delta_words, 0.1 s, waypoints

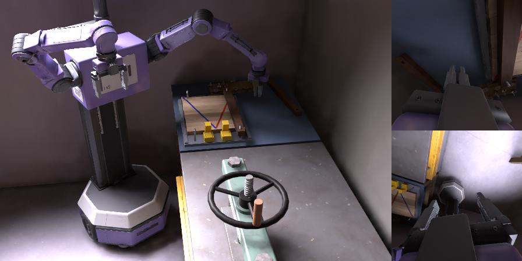R -312 737 1327, 0 100 0, -80 0 -60, 94. L 303 1080 1883, 6 99 12, -91 1 41, 10. Base. Camera 1197, -1 57 82, 100 1 0

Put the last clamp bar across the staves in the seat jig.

R right 0 tipaway 0 L right 82 up 10 away 34 tipaway 15 cw 19 tipright 10 close 9 B500500500
